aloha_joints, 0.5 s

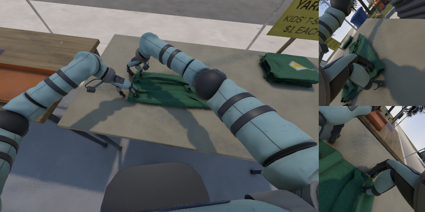R joints 84 11 -49 39 96 -72 -13, 637 63 14, -2 -7 -100, 37 93 -7, 37, tips 13 14 105, 18 64 105, 3 64 105. L joints 60 46 -45 90 121 -83 -31, 508 98 14, -1 -7 -100, 13 99 -7, 37, tips 13 -14 105, 18 -64 105, 3 -64 105. Torso joints 180. Base. Head -6 49. Camera 175 -7 479, 49 -7 -87, -10 -100 2
[1.053, 0.805, -0.794, 1.571, 2.120, -1.449, -0.546, 0.46, 0.013, -0.014, 0.105, 0.018, -0.064, 0.105, 0.003, -0.064, 0.105, 1.470, 0.185, -0.858, 0.687, 1.673, -1.260, -0.229, 0.46, 0.013, 0.014, 0.105, 0.018, 0.064, 0.105, 0.003, 0.064, 0.105, 0.180, 0.000, 0.000, 0.000, -0.098, 0.849]

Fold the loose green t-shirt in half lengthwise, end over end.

[1.056, 0.794, -0.798, 1.566, 2.114, -1.445, -0.543, 0.26, 0.013, -0.022, 0.105, 0.018, -0.055, 0.106, 0.003, -0.055, 0.105, 1.454, 0.208, -0.862, 0.730, 1.670, -1.270, -0.208, 0.26, 0.012, 0.023, 0.105, 0.018, 0.055, 0.105, 0.003, 0.055, 0.105, 0.180, 0.000, 0.000, 0.000, -0.100, 0.848]
